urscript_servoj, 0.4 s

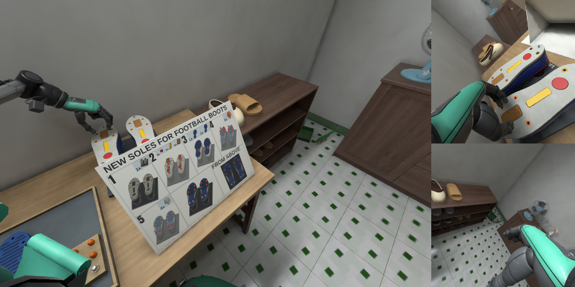R joints -2 128 36 89 117 -77 21, 480 -335 551, 0 0 -100, 100 0 0, 96, tips 15 -12 123, 21 106 124, 4 106 125, -13 107 122, -28 104 102. L joints 91 80 -98 46 134 -72 -82, 442 634 160, -2 2 -100, -77 63 2, 36, tips 15 -21 124, 24 -73 125, 7 -72 125, -10 -39 64, -22 -39 58. Torso joints 262. Base. Head 20 39. Camera 126 29 558, 66 27 -70, 34 -94 -4
servoj([-0.0331, 2.2350, 0.6330, 1.5473, 2.0455, -1.3416, 0.3616]) # right
rq_move(0) # right
set_thumb([0.015, -0.012, 0.123]) # right
set_index([0.021, 0.106, 0.124]) # right
set_middle([0.004, 0.106, 0.125]) # right
set_ring([-0.013, 0.107, 0.122]) # right
set_little([-0.028, 0.104, 0.102]) # right
servoj([1.5909, 1.3893, -1.7108, 0.8072, 2.3440, -1.2596, -1.4367]) # left
rq_move(159) # left
set_thumb([0.015, -0.021, 0.124]) # left
set_index([0.024, -0.073, 0.125]) # left
set_middle([0.007, -0.072, 0.125]) # left
set_ring([-0.010, -0.039, 0.064]) # left
set_little([-0.022, -0.039, 0.058]) # left
set_torso([0.262])
set_base([0.000, 0.000, 0.0000])
set_head([0.3493, 0.6807])

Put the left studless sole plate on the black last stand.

servoj([1.5992, 1.3954, -1.7063, 0.8163, 2.3327, -1.2643, -1.4278]) # left
rq_move(158) # left
set_thumb([0.015, -0.020, 0.124]) # left
set_index([0.024, -0.074, 0.125]) # left
set_middle([0.007, -0.074, 0.125]) # left
set_ring([-0.010, -0.040, 0.065]) # left
set_little([-0.022, -0.039, 0.059]) # left
set_base([0.000, 0.000, -0.0001])
